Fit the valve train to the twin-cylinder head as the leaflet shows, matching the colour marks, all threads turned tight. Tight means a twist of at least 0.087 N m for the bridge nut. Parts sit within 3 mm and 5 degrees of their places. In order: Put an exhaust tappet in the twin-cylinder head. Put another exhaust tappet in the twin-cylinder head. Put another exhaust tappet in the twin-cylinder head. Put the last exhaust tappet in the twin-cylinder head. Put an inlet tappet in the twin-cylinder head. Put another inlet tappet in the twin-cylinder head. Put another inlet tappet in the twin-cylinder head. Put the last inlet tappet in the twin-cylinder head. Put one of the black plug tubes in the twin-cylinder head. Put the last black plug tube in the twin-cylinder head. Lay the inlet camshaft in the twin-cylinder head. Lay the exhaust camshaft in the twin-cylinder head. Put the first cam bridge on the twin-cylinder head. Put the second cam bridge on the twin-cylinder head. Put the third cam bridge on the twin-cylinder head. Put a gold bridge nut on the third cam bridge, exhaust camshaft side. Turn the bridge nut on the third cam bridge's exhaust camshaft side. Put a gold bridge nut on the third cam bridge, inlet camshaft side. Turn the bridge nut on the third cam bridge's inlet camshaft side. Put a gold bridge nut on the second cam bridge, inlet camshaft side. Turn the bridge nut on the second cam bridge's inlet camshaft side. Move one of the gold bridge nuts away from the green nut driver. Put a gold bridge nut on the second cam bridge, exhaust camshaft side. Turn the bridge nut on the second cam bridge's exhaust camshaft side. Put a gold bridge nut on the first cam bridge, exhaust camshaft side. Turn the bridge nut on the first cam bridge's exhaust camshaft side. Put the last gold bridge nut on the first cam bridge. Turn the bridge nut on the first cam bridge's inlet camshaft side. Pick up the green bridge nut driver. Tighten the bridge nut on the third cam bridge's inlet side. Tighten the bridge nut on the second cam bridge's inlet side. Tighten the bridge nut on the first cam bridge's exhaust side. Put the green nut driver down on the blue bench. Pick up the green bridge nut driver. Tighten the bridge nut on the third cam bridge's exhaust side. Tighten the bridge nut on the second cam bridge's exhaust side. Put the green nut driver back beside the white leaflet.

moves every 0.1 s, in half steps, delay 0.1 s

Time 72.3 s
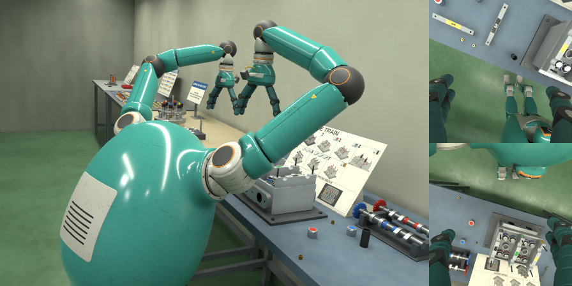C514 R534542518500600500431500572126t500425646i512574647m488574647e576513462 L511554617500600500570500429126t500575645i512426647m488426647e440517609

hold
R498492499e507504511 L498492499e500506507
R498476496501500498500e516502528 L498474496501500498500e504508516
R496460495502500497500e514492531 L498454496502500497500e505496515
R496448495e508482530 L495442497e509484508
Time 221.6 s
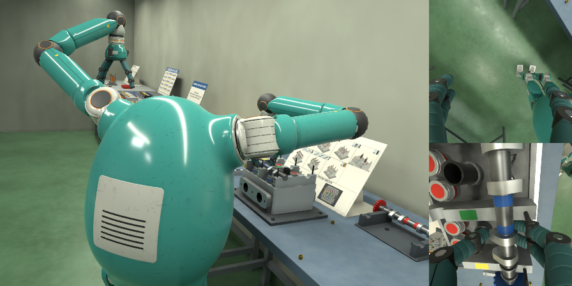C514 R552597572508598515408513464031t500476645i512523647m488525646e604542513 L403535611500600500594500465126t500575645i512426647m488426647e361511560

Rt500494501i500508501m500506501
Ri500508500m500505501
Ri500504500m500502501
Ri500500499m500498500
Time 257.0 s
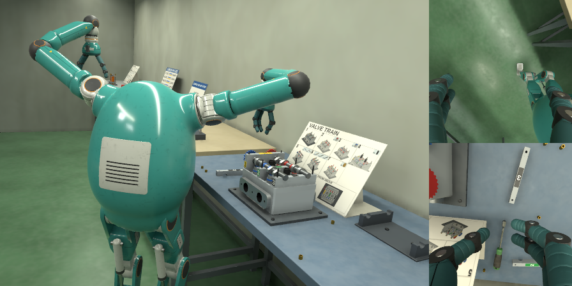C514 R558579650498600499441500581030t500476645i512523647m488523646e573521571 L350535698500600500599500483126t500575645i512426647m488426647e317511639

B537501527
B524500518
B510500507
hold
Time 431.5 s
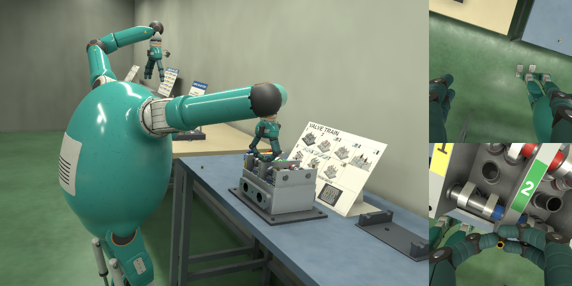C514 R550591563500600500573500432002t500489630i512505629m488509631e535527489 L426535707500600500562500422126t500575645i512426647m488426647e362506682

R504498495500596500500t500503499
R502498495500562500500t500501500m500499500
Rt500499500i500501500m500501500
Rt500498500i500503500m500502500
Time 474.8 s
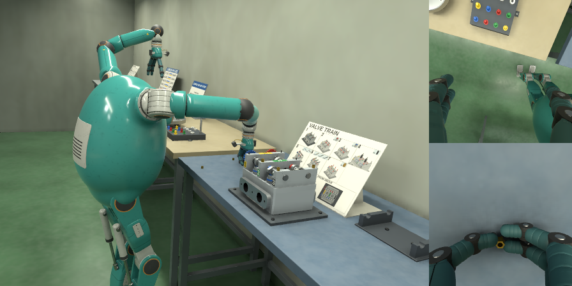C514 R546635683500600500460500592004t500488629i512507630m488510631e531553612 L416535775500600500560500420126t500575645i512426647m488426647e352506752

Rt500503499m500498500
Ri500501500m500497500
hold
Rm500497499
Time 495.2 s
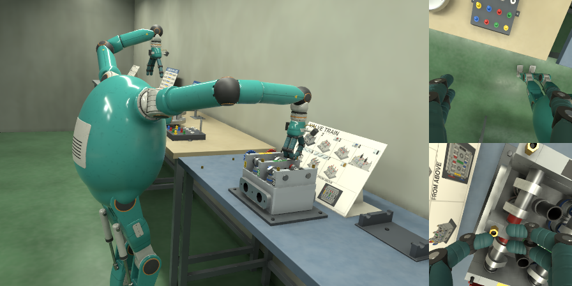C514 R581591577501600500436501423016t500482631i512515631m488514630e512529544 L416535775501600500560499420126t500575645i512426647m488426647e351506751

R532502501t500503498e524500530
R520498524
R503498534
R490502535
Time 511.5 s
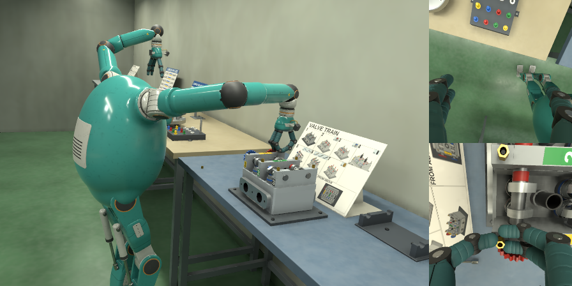C514 R573591599500600499412500452002t500488629i512506629m488509630e517532549 L416535775500600500560500420126t500575645i512426647m488426647e352506751

hold
hold
hold
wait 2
R498500499500544500500t500502499i500499500
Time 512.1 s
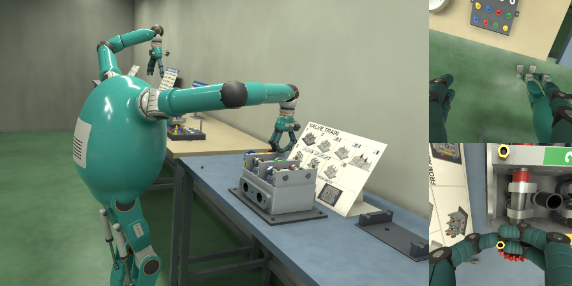C514 R573591599500600499412500452002t500488629i512506629m488509630e517532549 L416535775500600500560500420126t500575645i512426647m488426647e352506751

R496500498501588498500t500503499
R496500500501604498500
R495500502500606500500m500496499
R495500502500606500500
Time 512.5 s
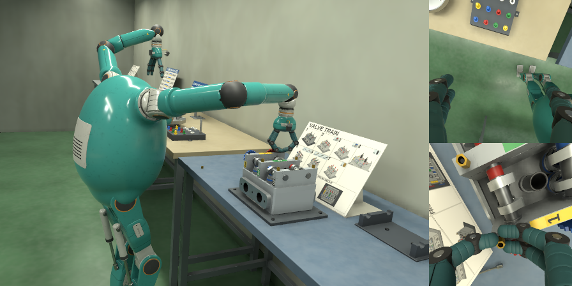C514 R573591599501600499400501502001t500489630i512505629m488510630e517532548 L416535775500600500560500420126t500575645i512426647m488426647e352506751

R496500505500606500500i500499500m500496498
R496500505502606501500e499492502
R498500506503606499500
R500500506501606498500
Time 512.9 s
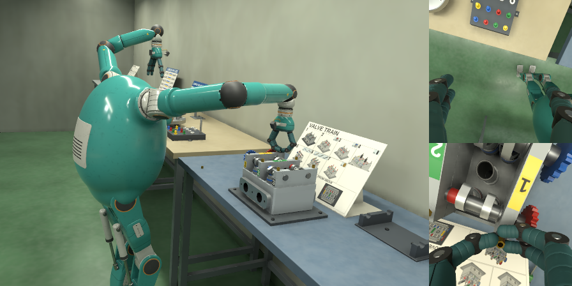C514 R572591599500600499432501573001t500489630i512504629m488509630e517531548 L416535775500600500560500420126t500575645i512426647m488426647e352506751

R500500506500606500500
R501500507500604500500
R503500508500606500500
R504500506500606500500
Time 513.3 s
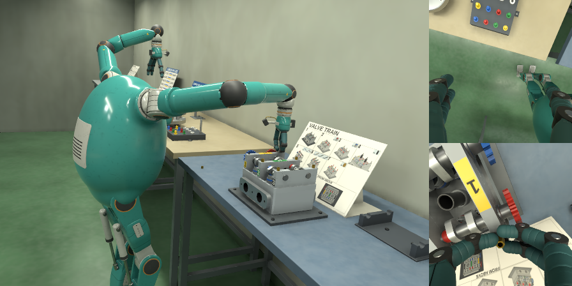C514 R571591601501600499505501600001t500489630i512504629m488509630e517531549 L416535775500600500560500420126t500575645i512426647m488426647e352506751

R506500507501604498500t500504498m500497499
R507500505501604498500e502494505
R507500505503604499500e503490508
R507500503502606501500
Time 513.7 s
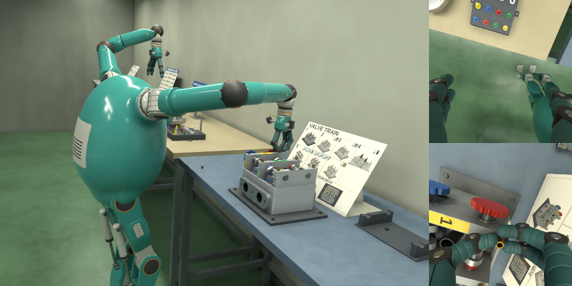C514 R572591602501600499575500566001t500489630i512504629m488509630e518531550 L416535775500600500560500420126t500575645i512426647m488426647e352506751

R508498501500606500500
R509500499500604500500
R509500499501604498500
R508500497501606498500
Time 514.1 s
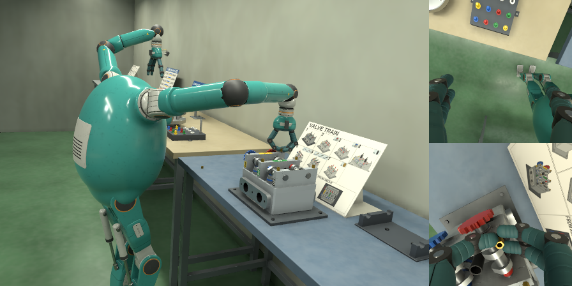C514 R573591602500600499600500492001t500488630i512504629m488509630e518530551 L416535775500600500560500420126t500575645i512426647m488426647e352506751

R506500496500604500500
R506500496500606500500
R504500495500604500500
R503500493500606500500e496492498
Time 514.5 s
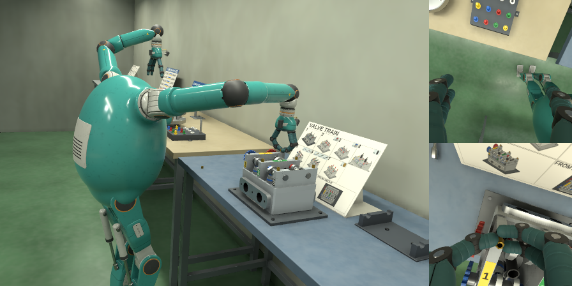C514 R574591601500600499563499423000t500489630i512504629m488509630e518531551 L416535775500600500560500420126t500575645i512426647m488426647e352506751

R503500493500606500500
R500500494501606498500
R500500494501598498500t500503498m500497499
R500500496500562500500t500501500m500499500
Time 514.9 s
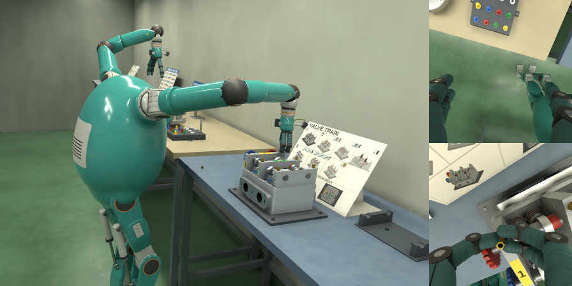C514 R574591600501600499489499401000t500489630i512504629m488509631e518530550 L416535775500600500560500420126t500575645i512426647m488426647e352506752

Rt500499500i500501500m500501500
Rt500497500i500503500m500502500
R500500500500500500500t500496499i500504500m500503499
R500500500t500495500i500505500m500504500
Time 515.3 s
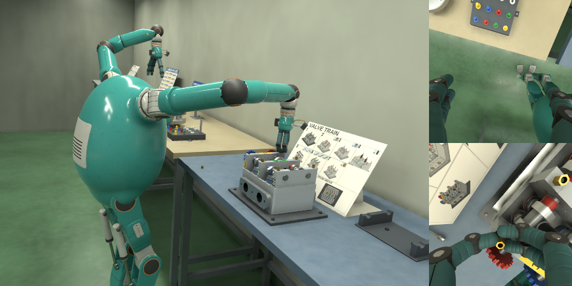C514 R574591600501600499462499407003t500488630i512505629m488511631e517530550 L416535775500600500560500420126t500575645i512426647m488426647e352506752

Rt500497500i500508501m500504500
Ri500507501
Ri500506501
hold
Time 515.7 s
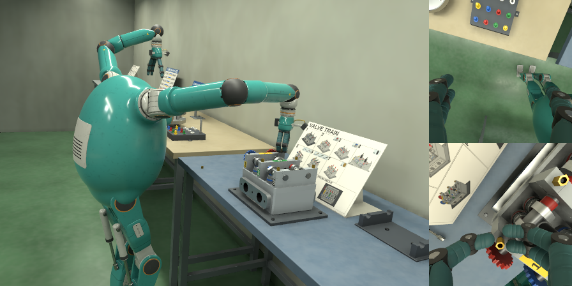C514 R574591599501600499462500407013t500484630i512512630m488515631e517530550 L416535775500600500560500420126t500575645i512426647m488426647e352506752

hold
hold
R490502492
R483502484
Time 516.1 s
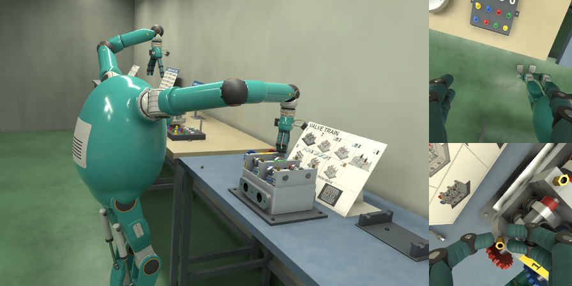C514 R574591599501600499462500407015t500484630i512515630m488515631e517530550 L416535775500600500560500420126t500575645i512426647m488426647e352506752

R500500489
R520502500
R524502515t500504498
R516500528t500502499
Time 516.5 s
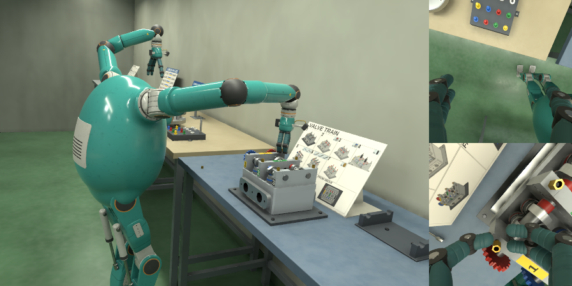C514 R575592598500600499462500407015t500483630i512515630m488515631e517530549 L416535775500600500560500420126t500575645i512426647m488426647e352506752

R499500532
R483500530m500497499
R471500523
R469500507m500491497
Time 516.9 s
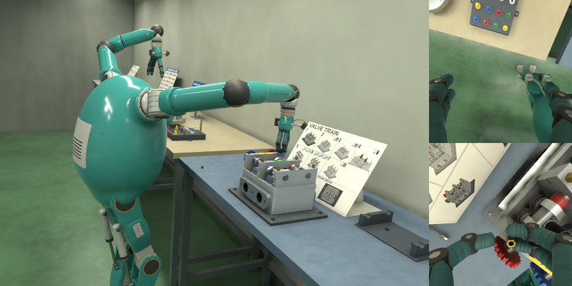C514 R574592604500600499462499407016t500484629i512515630m488520632e519531552 L416535774500600500560500420126t500575645i512426647m488426647e352506752

R470500489m500495498
R472500479m500499500
R494498474
R516500472
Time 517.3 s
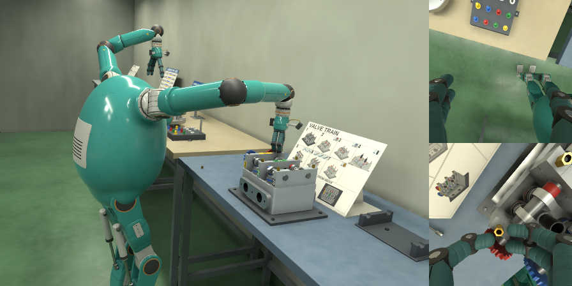C514 R569591600501600499463500407013t500484629i512516631m488514630e516529548 L416535775500600500560500420126t500575645i512426647m488426647e352506752

R530502485m500501500
R535502493t500502499
R528500510e518502525
R515498526e517498527
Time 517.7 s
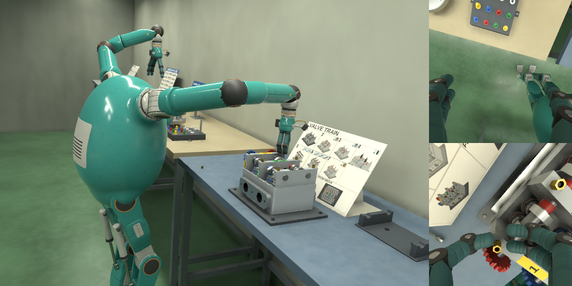C514 R575592598500600499462499407015t500484630i512515631m488515630e517530549 L417535775500600500560500420126t500575645i512426647m488426647e352506752

R498498532
R484500532
R473502523
R469500507m500492497
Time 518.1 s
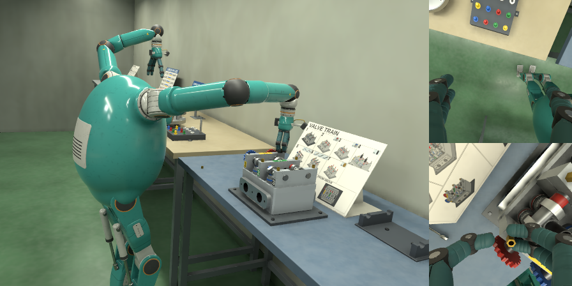C514 R574592604500600499462499407017t500484629i512516631m488520632e519530553 L416535774500600500560500420126t500575645i512426647m488426647e352506751

R470500489
R472500479m500499500
R494498474i500497499
R516500472
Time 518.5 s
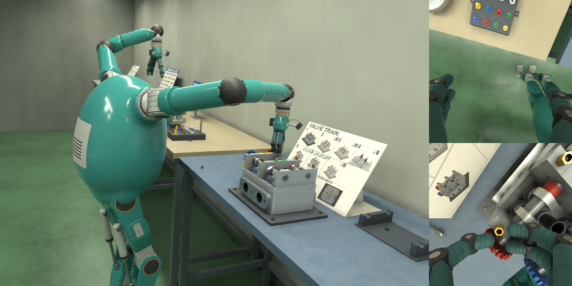C514 R569591600501600499463500407014t500484629i512516631m488514630e516529548 L416535775500600500560500420126t500575645i512426647m488426647e352506751

R530502485i500499500
R535502493
R527500509
R515498526
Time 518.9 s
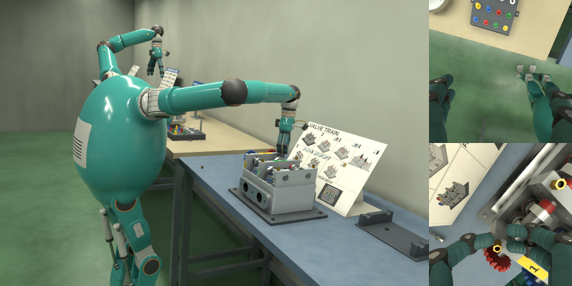C514 R575592598500600499462499407014t500484630i512515630m488514631e517530550 L417535775500600500560500420126t500575645i512426647m488426647e352506751

R499500532
R485500531
R474500521m500494498
R468500508m500492497
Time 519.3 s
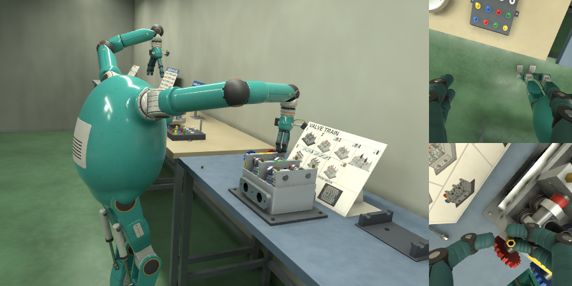C514 R574592604500600499462499407016t500484629i512515631m488520632e519530552 L416535774500600500560500420126t500575645i512426647m488426647e352506751

R470502489
R472500479m500499499
R492496473m500501500
R513500473
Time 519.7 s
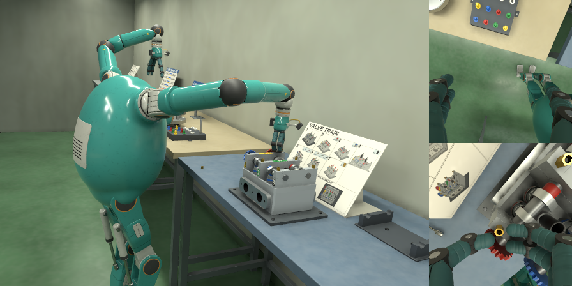C514 R570591600501600499463500407013t500484629i512515631m488514630e516529548 L416535775500600500560500420126t500575645i512426647m488426647e352506751

R530502485
R541504489t500501500
R531504509
R515500526
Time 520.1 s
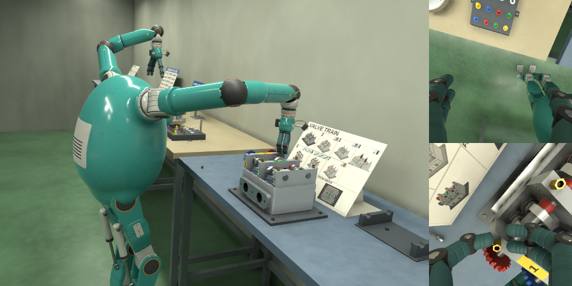C514 R576592598500600499462499407015t500483630i512515631m488515630e517530549 L417535775500600500560500420126t500575645i512426647m488426647e352506751

R497496533e510496517
R484498532m500498500e503494508
R474500521e495492496
R469500507m500492498
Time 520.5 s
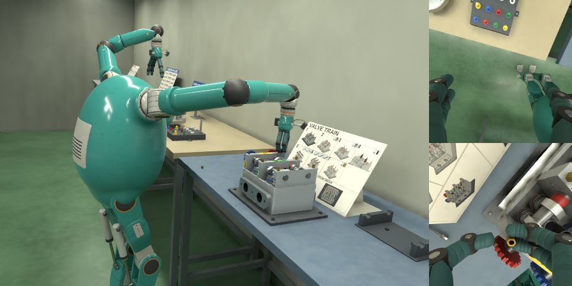C514 R574592604501600499462499407017t500484630i512515631m488520632e519530553 L416535774500600500560500420126t500575645i512426647m488426647e352506751

R468502489m500494498
R468500478i500501500m500498499
R489496474m500501500
R513500473
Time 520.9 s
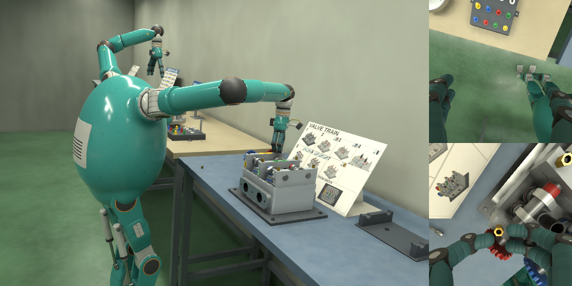C514 R569591600501600500463500407014t500484630i512515631m488513630e516529548 L416535775500600500560500420126t500575645i512426647m488426647e352506751

R531504483
R543504490
R531504509t500503499
R515500526
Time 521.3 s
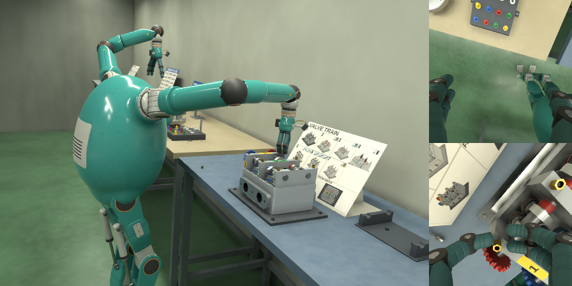C514 R576592598500600499462499407015t500483630i512515631m488515631e517529550 L417535775500600500560500420126t500575645i512426647m488426647e352506751

R497498533
R484498532
R474500521m500494498
R469500507m500492497
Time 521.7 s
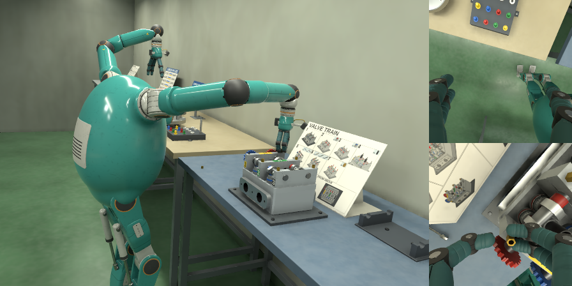C514 R574592604501600499462499407016t500484630i512515631m488520632e519530553 L416535774500600500560500420126t500575645i512426647m488426647e352506751

R470500489m500494498
R468500478m500499499
R485496474m500501500
R513498473
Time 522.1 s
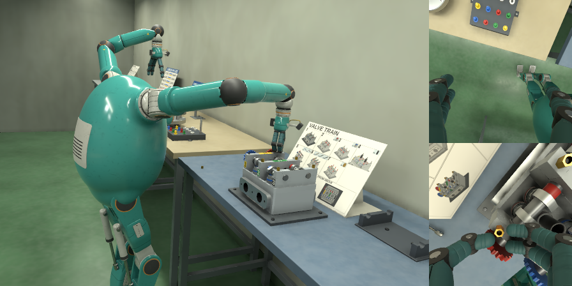C514 R569591600501600499463500407013t500484630i512515631m488513630e516529548 L416535775500600500560500420126t500575645i512426647m488426647e352506751

R530502485
R543504490
R534504508
R515500526
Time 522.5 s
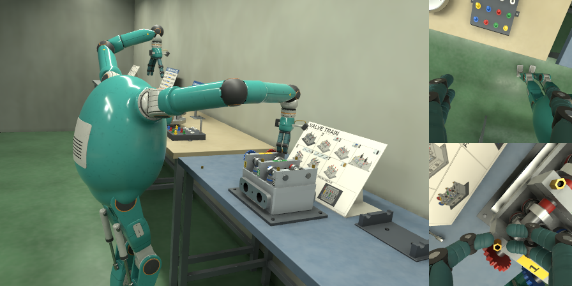C514 R576592598500600499462499407015t500484630i512515631m488515630e517530549 L417535775500600500560500420126t500575645i512426647m488426647e352506751

R497498533
R482500532m500498500
R474500522
R469500507m500492498
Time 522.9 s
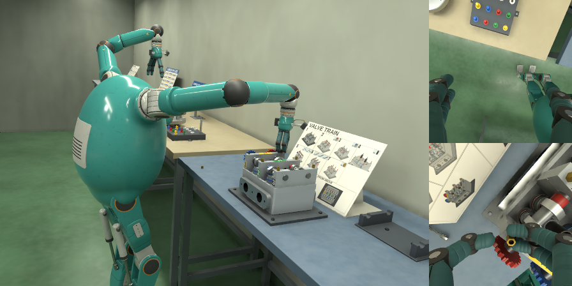C514 R574592604501600499462500407016t500484630i512516631m488520632e519530552 L416535774500600500560500420126t500575645i512426647m488426647e352506751

R470500489m500494498
R468500478m500498499
R479498474m500501500
R502496475
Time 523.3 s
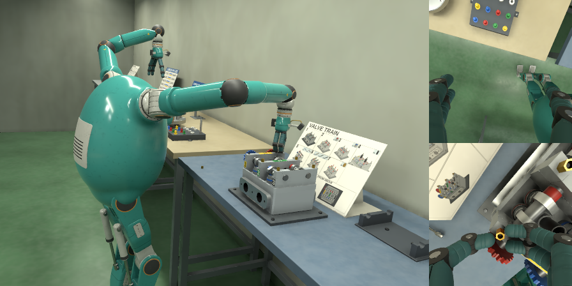C514 R570592600500600499463500407012t500484630i512514630m488513630e516530548 L417535775500600500560500420126t500575645i512426647m488426647e352506751

R514500482
hold
hold
Rt500504497
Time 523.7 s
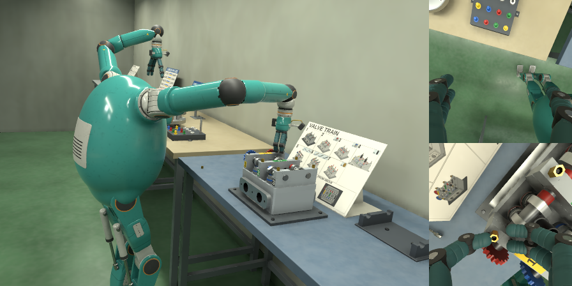C514 R572592599500600500463500407018t500481631i512515631m488515631e515529547 L417535775500600500560500420126t500575645i512426647m488426647e351506751

Rt500505497
R506502492t500506497
R518502494t500507497
R529500499t500508496
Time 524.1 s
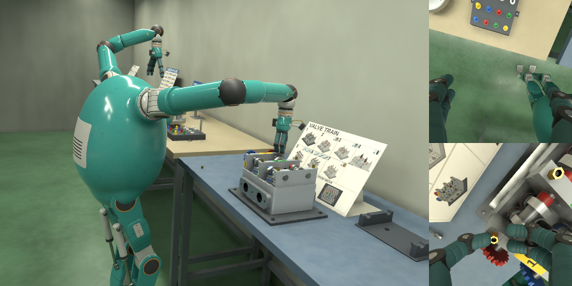C514 R572591598501600499463500407018t500481631i512515631m488515631e516530548 L416535775500600500560500420126t500575645i512426647m488426647e352506751

R524500515t500507497
R514500530t500502499e514498523
R496500531t500498501
R481500529t500496502m500497499
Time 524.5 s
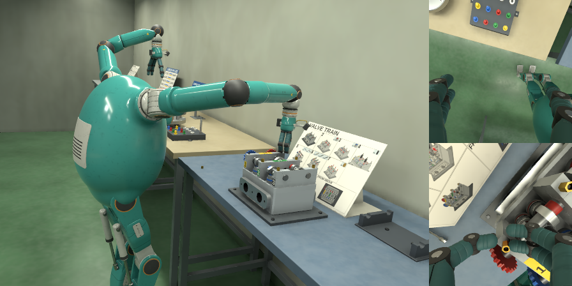C514 R576592601500600499462499407013t500487628i512515631m488520632e519530552 L417535774500600500560500420126t500575645i512426647m488426647e352506751

R472500521m500493498
R471500503m500492497
R469502485m500496499
R469500476m500500499
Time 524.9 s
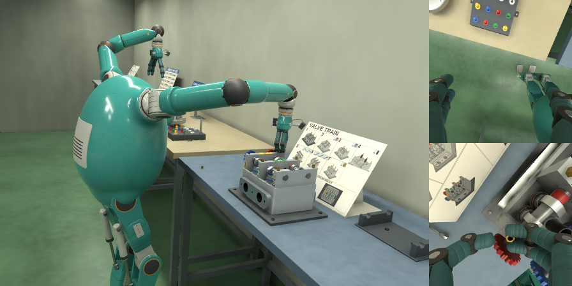C514 R573592603502600499463500407012t500484629i512512630m488514630e518529551 L417535774500600500560500420126t500575645i512426647m488426647e352506751

R480498474m500501500
R510496476
R532502485m500501501
R541504495t500503499
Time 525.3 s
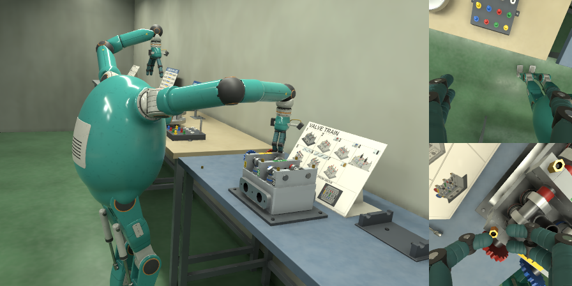C514 R571591599501600500463500407017t500481631i512515630m488514630e515529548 L415535775501600500560499420126t500575645i512426647m488426647e351506751

R530502512
R513498527
R493498532
R481498531
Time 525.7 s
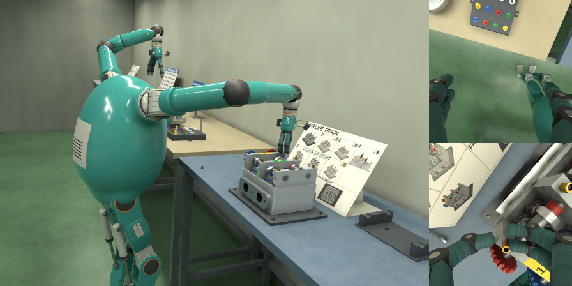C514 R576592601500600499462499407016t500484630i512515631m488519632e519530552 L416535774500600500560500420126t500575645i512426647m488426647e352506751

R472500521m500494498
R471502503m500493497
R469502487
R469500476m500499500
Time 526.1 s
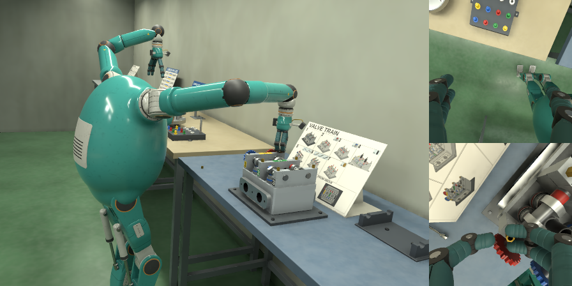C514 R573592603502600499462500407012t500484630i512512629m488515630e518530551 L417535775500600500560500420126t500575645i512426647m488426647e352506751

R481498473
R508496475
R530502485t500500499m500501500
R539504495
